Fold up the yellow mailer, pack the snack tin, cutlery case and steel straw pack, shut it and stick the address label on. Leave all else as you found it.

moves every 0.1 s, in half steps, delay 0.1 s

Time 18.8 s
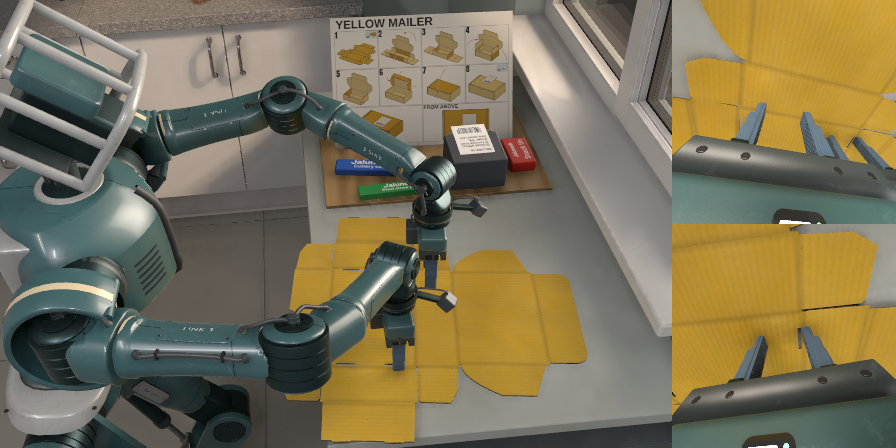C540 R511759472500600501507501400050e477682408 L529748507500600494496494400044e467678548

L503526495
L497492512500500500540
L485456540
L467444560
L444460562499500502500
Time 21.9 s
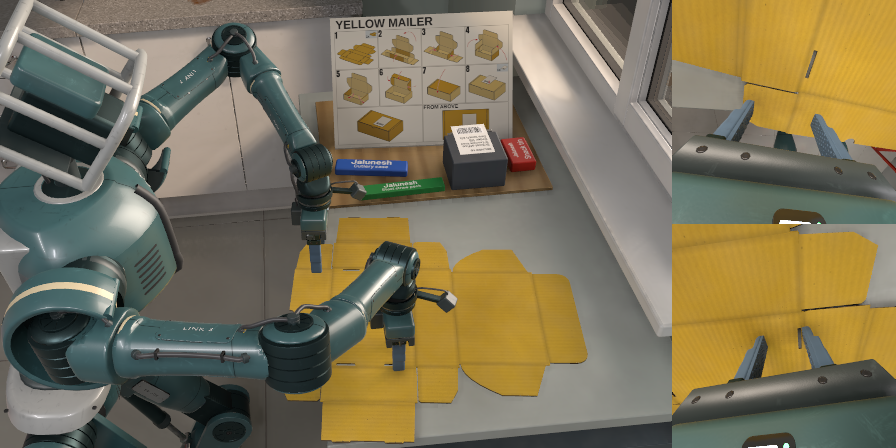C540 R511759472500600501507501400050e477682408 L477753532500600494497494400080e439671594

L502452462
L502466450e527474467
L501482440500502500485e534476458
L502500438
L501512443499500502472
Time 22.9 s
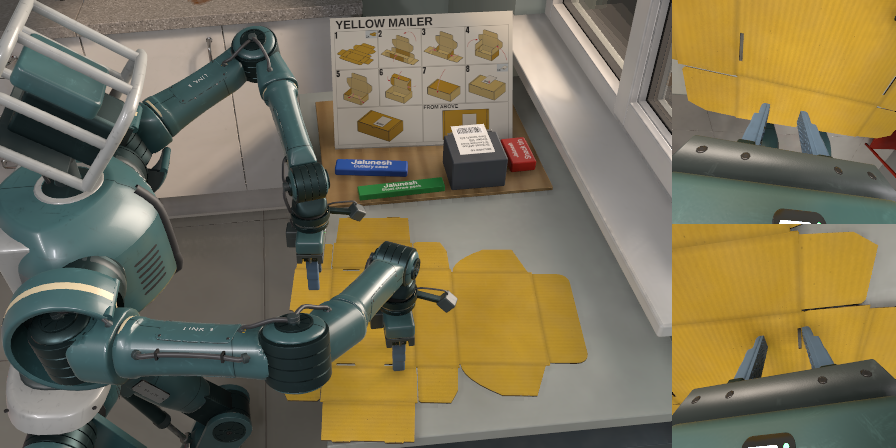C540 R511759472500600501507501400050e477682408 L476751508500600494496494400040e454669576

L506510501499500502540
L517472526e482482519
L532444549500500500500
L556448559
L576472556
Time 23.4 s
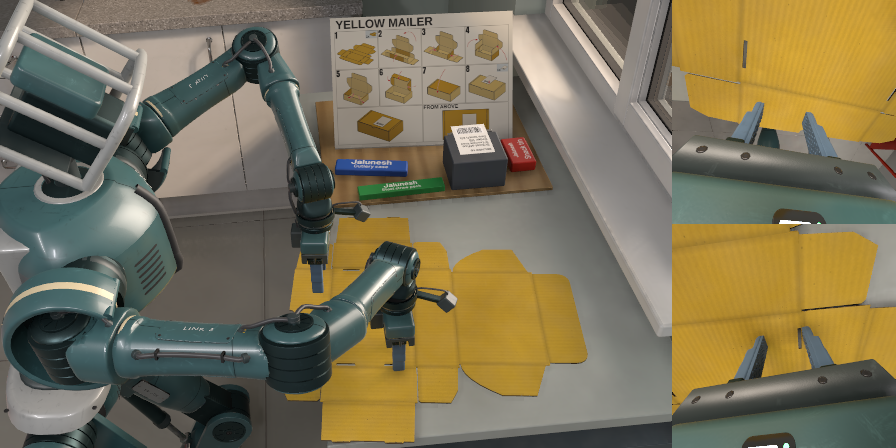C540 R511759472500600501507501400050e477682408 L479748512500600494496494400059e451667580

L592492550
L598504542
L601512537e523516477
L602514532
L603516531
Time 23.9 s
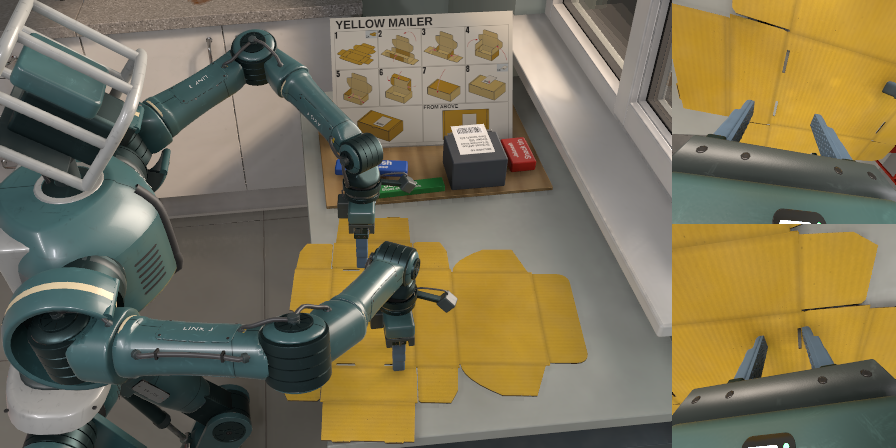C540 R511759472500600501507501400050e477682408 L501744525499600494496494400080e451670580

L603518531
L598526530
L589534527
L564548517
L534554509
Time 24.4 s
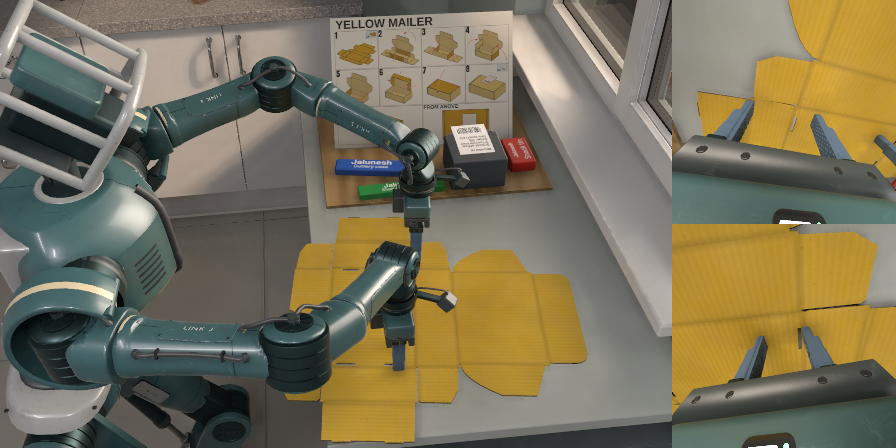C540 R511759472500600501507501400050e477682408 L528750533499600493496493400080e462682565

L514542504
L506524501
L503512499
hold
hold
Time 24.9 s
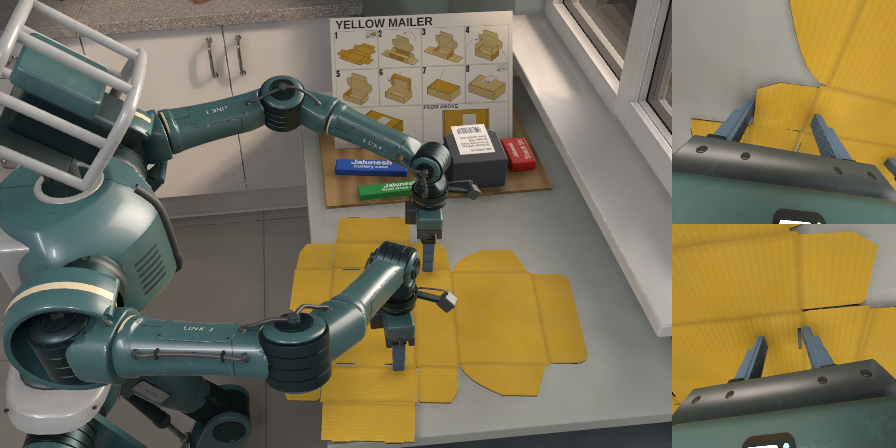C540 R511759472500600501507501400050e477682408 L531757534500600494496494400080e463685564

hold
L503504488
L500504477
L499504474
L499502474
L499490474
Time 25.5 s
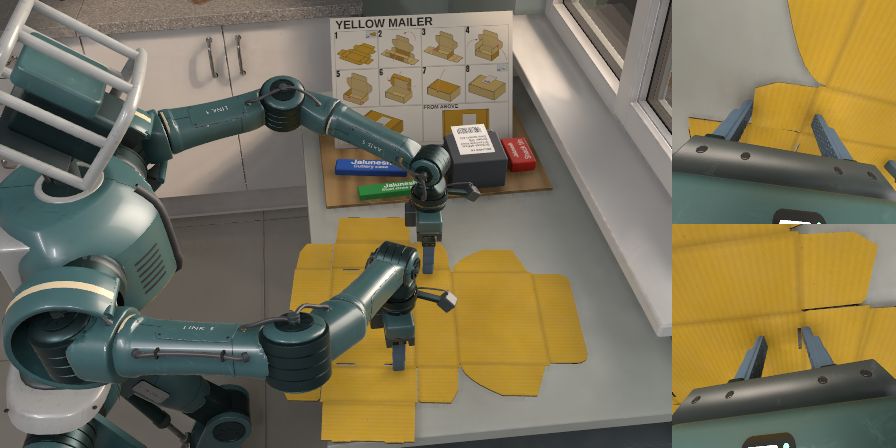C540 R511759472500600500507500400050e477682408 L531758533500600496497496400082e463685563

L499474474
L499462469
L499458462e500474493
L498454452e502468485
L499458443495500501497
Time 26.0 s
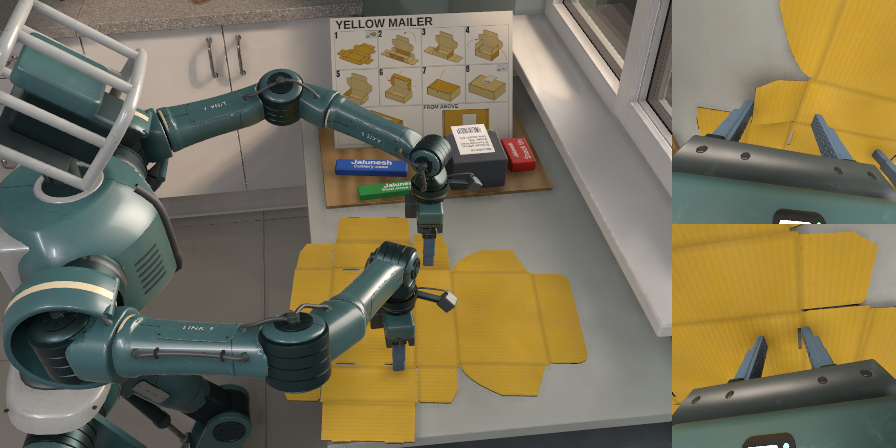C540 R511759472500600501507501400050e477682408 L530749531501600496496496400082e463680562

L500470437
L501484436497500501485
L502500438
L502512441497500501481
L502526450
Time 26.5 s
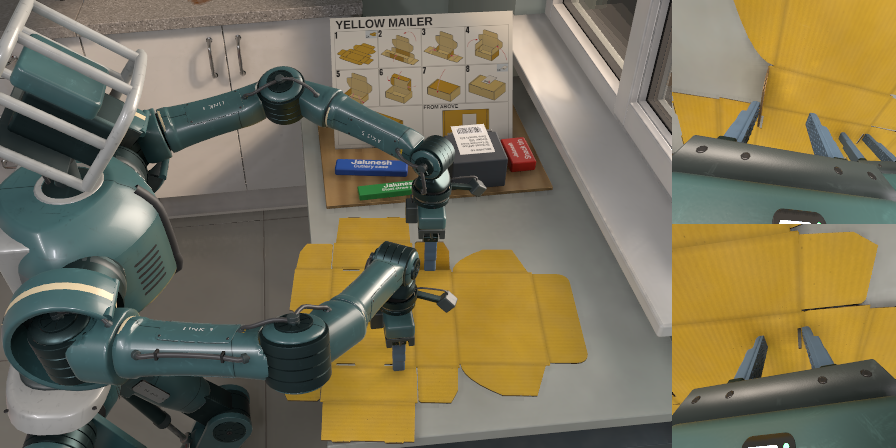C540 R511759472500600501507501400050e477682408 L529742515500600495496495400065e465676554

L501538459500500500484
L500552472500500500500
L501556482
L502540492
L502512501500500500540
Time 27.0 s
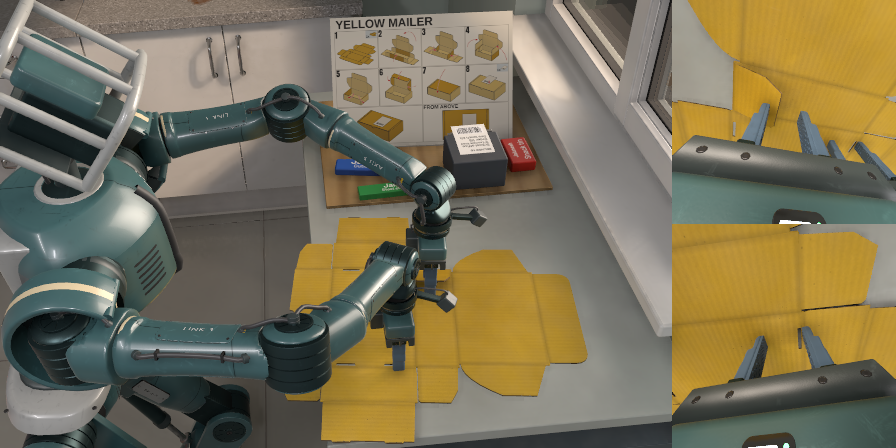C540 R511759472500600501507501400050e477682408 L529753505500600494496494400040e467683547

L494474526
L480446553
L455450564
L433470562499500502500
L419492554e453464591
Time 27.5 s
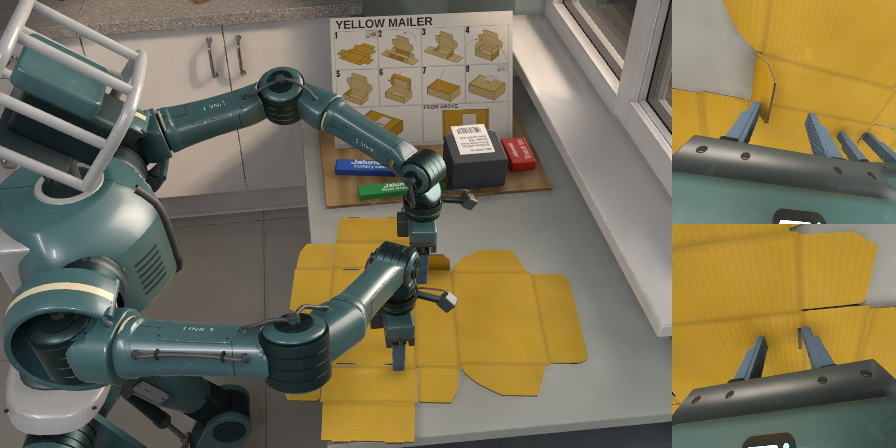C540 R511759472500600501507501400050e477682408 L524745514501600494496494400068e463676559

L410504549e450472584
L406512544e447480578
L406514542
L408514538
L408518538
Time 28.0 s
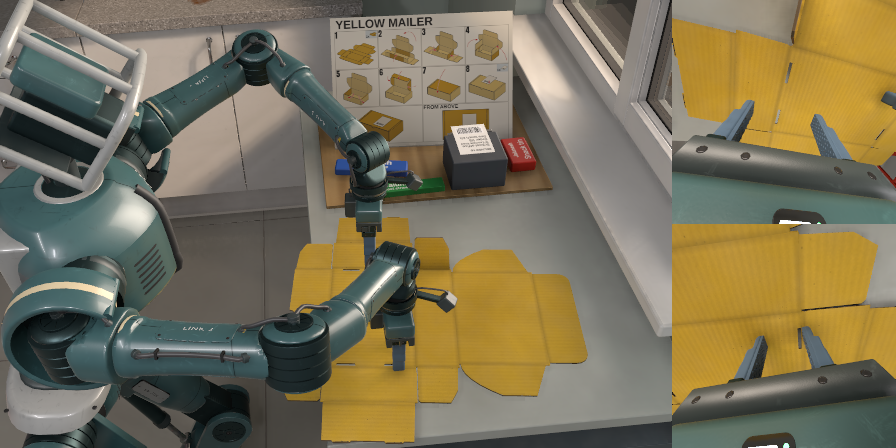C540 R511759472500600501507501400050e477682408 L498745527501600494496494400080e447669585

L409526537
L417534534e448510548
L445544523e469514528
L473550510499500502500e491518511
L491540504e504518500
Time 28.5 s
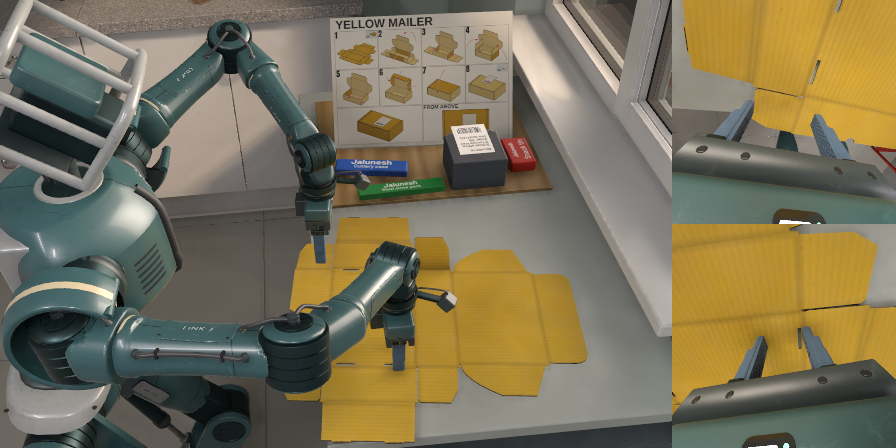C540 R511759472500600501507501400050e477682408 L478752535501600494496494400080e436671595

L499524502e506510497
L504510500e504502498
hold
hold
hold
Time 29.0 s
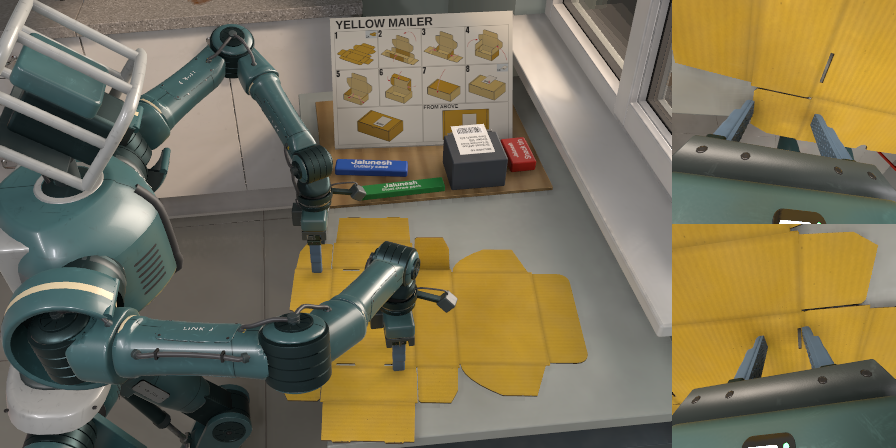C540 R511759472500600501507501400050e477682408 L477758536500600494496494400080e437673596

L504504489
L504504477
L503504479
L503502488
L501490494
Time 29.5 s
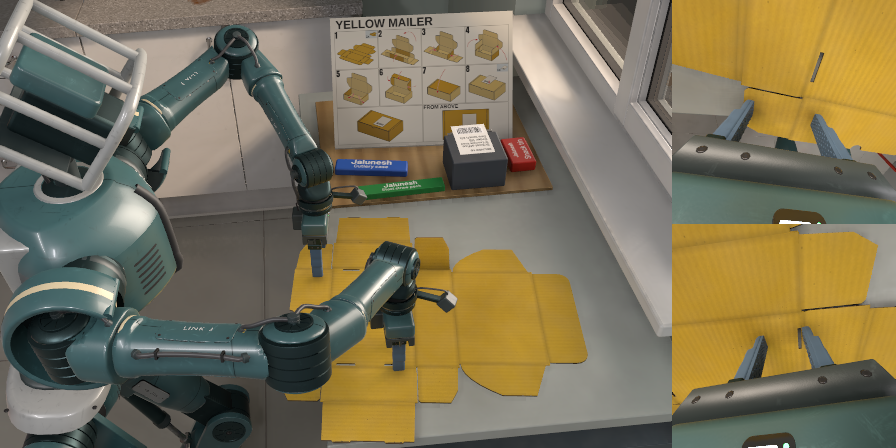C540 R511759472500600501507501400050e477682408 L477758532500600494497494400080e439673594

L502476497
L503462495
L504456489
L504450474
L502452462
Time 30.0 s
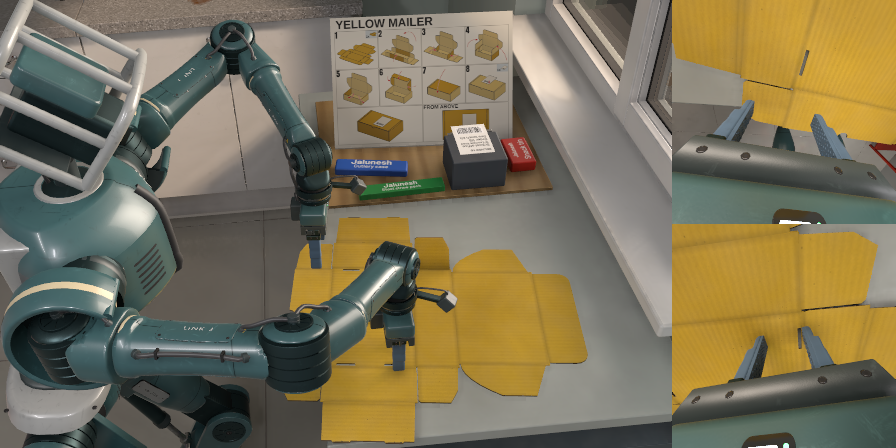C540 R511759472500600501507501400050e477682408 L477749530500600494496494400080e438670594

L502466450e525470466
L501482443502500501485
L501498440
L500512444499500502473
L501528452
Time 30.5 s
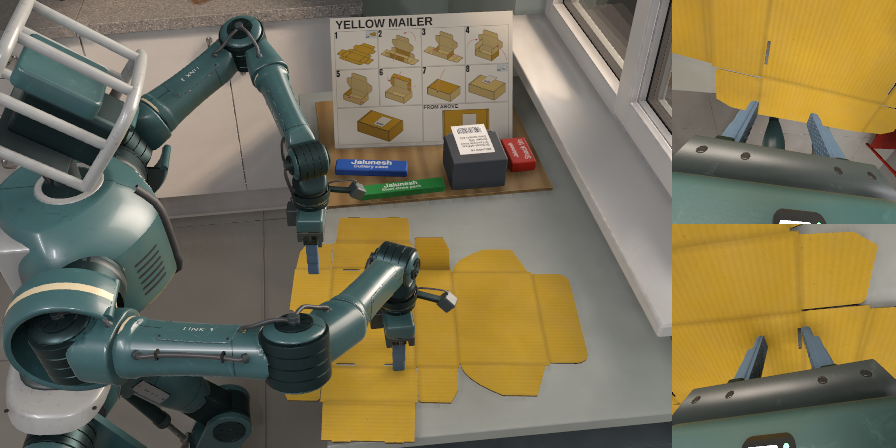C540 R511759472500600501507501400050e477682408 L476743514500600494496494400060e447664583

L502538462498500499480
L503550472
L501554482
L501538491
L506510501499500502510
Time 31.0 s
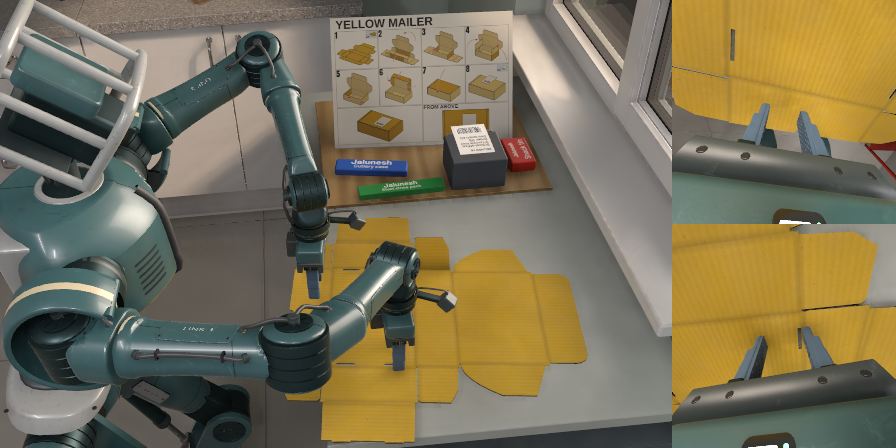C540 R511759472500600501507501400050e477682408 L476754507500600494496494400040e454670576

L519472523502500501500e487480511
R501522498498500499530 L535450544504500500500
R507494488500504500500 L561458543
R517466475502508501500 L584482531504500500500
R536452459504512500500 L596500518
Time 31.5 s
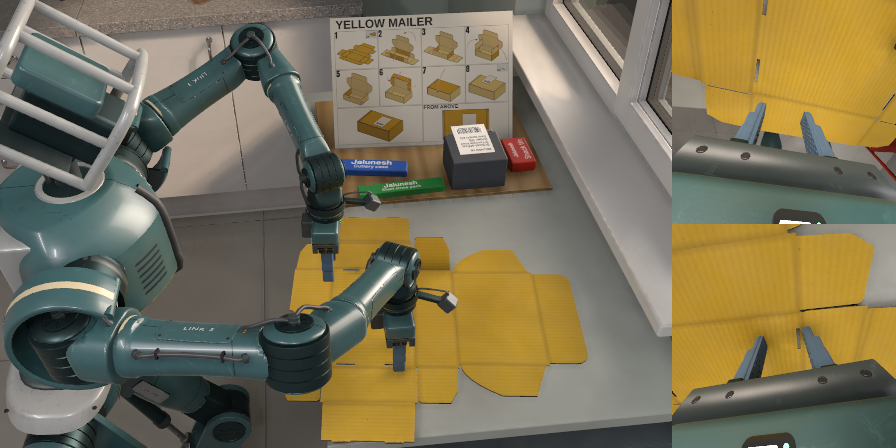C540 R512757470500600501505501400050e477682408 L485746515500600496497496400050e451666579

R548464447505512499500 L594510509504502500500
R555492442505512499500 L593524511e533520457
R553516445504510500500 L585536509504500498500e534528455
R534532462 L557548506e527534467
R516538484 L527554502
